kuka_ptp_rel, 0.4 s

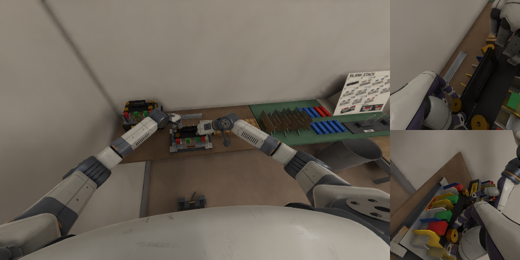R joints 33 35 -51 89 66 -47 -67, 570 -108 103, 44 1 -90, 1 100 1, 15, tips 14 26 124, 16 68 125, 6 44 68, -9 40 60, -21 40 54. L joints 43 19 -58 76 35 -53 17, 628 43 103, 2 -1 -100, -86 51 -2, 16, tips 16 -25 124, 15 -69 125, 7 -44 68, -10 -40 60, -21 -39 54. Torso joints 892. Base. Head -7 53. Camera 123 -9 745, 59 -7 -80, -12 -99 0

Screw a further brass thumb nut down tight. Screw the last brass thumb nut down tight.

R: PTP_REL {A1 6.64, A2 -3.72, A3 -0.85, A4 -13.18, A5 19.05, A6 -16.25, A7 -33.30}
R: GRIP(16.6)
R: SET_thumb({thumb_x 1.2, thumb_y -1.7, thumb_z 0.0})
R: SET_middle({middle_x 0.0, middle_y -0.2, middle_z 3.8})
R: SET_ring({ring_x 0.1, ring_y -0.3, ring_z 3.8})
R: SET_little({little_x -0.3, little_y 0.0, little_z 2.9})
L: PTP_REL {A1 -3.67, A2 -6.22, A3 3.38, A4 1.24, A5 -22.05, A6 -13.88, A7 28.26}
L: GRIP(16.2)
L: SET_middle({middle_x -1.0, middle_y 0.1, middle_z 1.4})
L: SET_ring({ring_x 0.1, ring_y 0.1, ring_z 3.3})
L: SET_little({little_x -0.5, little_y 0.3, little_z 1.5})
